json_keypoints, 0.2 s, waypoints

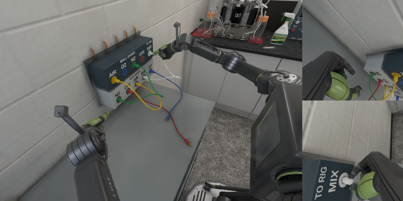R 662 -405 284, 90 33 -30, 12 -82 -55, 0, tips 4 36 123, 16 57 125, 7 45 62, -10 43 56, -22 42 51. L 606 146 286, 16 -95 -27, -75 -29 59, 17, tips 15 -24 124, 15 -69 125, 7 -43 74, -10 -40 66, -21 -39 59. Base. Camera 266 401 694, 35 -66 -66, -90 -44 -4
{"right": {"points": [554.1, -444.0, 320.1, 660.6, -396.5, 289.9, 662.9, -413.0, 278.8], "thumb": [3.9, 36.1, 122.5], "index": [15.9, 56.7, 125.4], "middle": [6.9, 45.0, 62.4], "ring": [-10.4, 42.9, 55.8], "little": [-21.9, 41.8, 51.2]}, "left": {"points": [587.3, 259.6, 318.6, 592.2, 140.2, 297.4, 619.8, 150.8, 275.5], "thumb": [15.3, -24.4, 124.2], "index": [15.1, -69.2, 125.1], "middle": [6.6, -43.1, 73.8], "ring": [-10.2, -40.3, 65.8], "little": [-21.5, -38.8, 59.3]}, "base": [0.0, 0.0, 0.000]}

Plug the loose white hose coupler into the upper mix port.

{"right": {"points": [564.6, -439.6, 320.1, 670.8, -390.4, 291.6, 673.6, -406.9, 280.6], "thumb": [20.8, 74.8, 102.5], "index": [25.0, 17.4, 101.4], "middle": [6.9, 45.0, 62.3], "ring": [-10.6, 43.3, 55.5], "little": [-21.5, 41.8, 51.3]}, "left": {"points": [589.4, 260.1, 317.2, 594.3, 140.7, 296.0, 621.7, 151.3, 274.1], "thumb": [15.3, -24.2, 124.0], "index": [14.6, -69.4, 125.0], "middle": [6.6, -43.2, 73.7], "ring": [-10.3, -40.6, 65.3], "little": [-21.2, -38.8, 59.3]}, "base": [0.3, -0.1, 0.000]}
